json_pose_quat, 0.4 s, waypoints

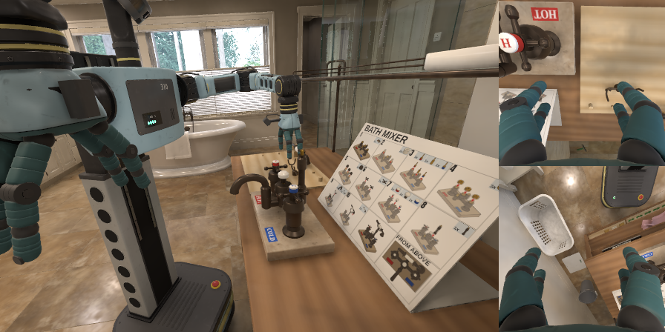R 345 -429 304, 0 0 -100, 0 100 0, 112, tips 19 -66 131, 19 66 131, -19 66 131, -19 -66 131. L 484 205 171, 3 1 -100, -41 91 0, 99, tips 18 58 131, 19 -58 131, -19 -57 131, -19 58 131. Base. Camera 586 -578 416, -30 89 -36, 95 29 -7
{"right": {"position": [0.345, -0.429, 0.304], "rotation": [0.001, 0.001, -1.000, -0.001], "gripper": 0.112, "thumb": [0.019, -0.066, 0.131], "index": [0.019, 0.066, 0.131], "middle": [-0.019, 0.066, 0.131], "ring": [-0.019, -0.066, 0.131]}, "left": {"position": [0.484, 0.205, 0.171], "rotation": [0.014, -0.208, 0.978, 0.004], "gripper": 0.099, "thumb": [0.018, 0.058, 0.131], "index": [0.019, -0.058, 0.131], "middle": [-0.019, -0.057, 0.131], "ring": [-0.019, 0.058, 0.131]}, "base": [0.000, 0.000, 0.000]}

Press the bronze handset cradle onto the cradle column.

{"right": {"position": [0.344, -0.428, 0.304], "rotation": [0.001, 0.000, -1.000, -0.001]}, "left": {"position": [0.489, 0.342, 0.107], "rotation": [0.000, -0.207, 0.978, -0.001], "gripper": 0.105, "thumb": [0.018, 0.060, 0.131], "index": [0.019, -0.061, 0.131], "middle": [-0.019, -0.061, 0.131], "ring": [-0.019, 0.060, 0.131]}}
